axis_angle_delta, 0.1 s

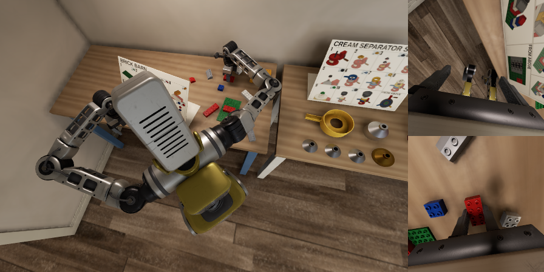R 414 -496 19, 0 0 -100, 58 -82 0, 31. L 386 120 169, 0 0 -100, 0 -100 0, 110. Base. Camera -174 -6 907, 37 -15 -92, -57 -82 -10

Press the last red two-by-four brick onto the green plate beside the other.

right position: 0.0 0.1 0.9; gripper: 0.0
base: 0.0 0.0 0.0
